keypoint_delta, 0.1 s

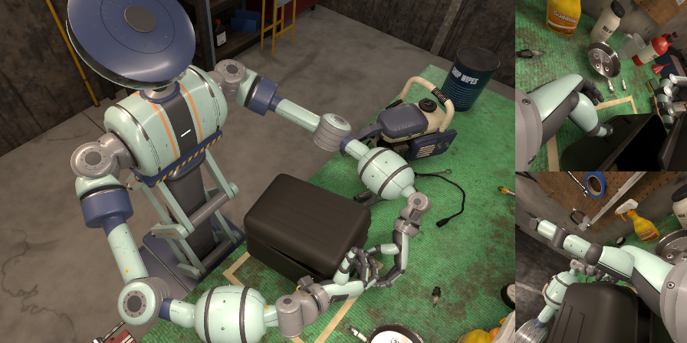R 223 774 354, 30 17 94, 94 13 -32, 43, tips 123 19 41, 21 60 126, 4 94 125, -11 59 123. L 289 895 360, -89 39 -24, -42 -51 75, 52, tips 15 -13 125, 21 -80 125, 4 -80 125, -12 -81 122. Camera 987, 0 79 61, 100 0 0

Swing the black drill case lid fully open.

R497483504498508500500502501t500500501i499501501m500500500r499500499 L503508504506510490493493511t482494497i500500500m500500500r500500500
